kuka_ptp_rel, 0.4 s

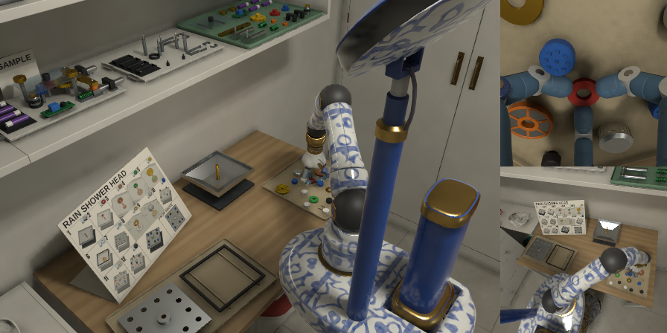R joints 46 54 -1 87 2 39 -76, 424 -381 3, 1 0 -100, 88 48 1, 24, tips 0 -19 132, 17 10 131, -17 10 131. Torso joints 578. Base. Camera -332 851 1118, 53 -61 -59, -76 -65 -2

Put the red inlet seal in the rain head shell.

PTP_REL {A1 -2.22, A2 -3.24, A3 -0.32, A4 0.52, A5 -0.02, A6 2.88, A7 2.30}
GRIP(8.8)
